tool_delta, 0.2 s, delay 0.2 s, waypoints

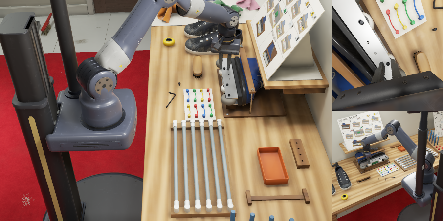R 201 1051 1567, -1 100 0, -97 -1 22, 20. Base. Camera 1144, -2 63 78, 100 4 0

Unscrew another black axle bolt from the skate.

R500500500500500500480 B500500500
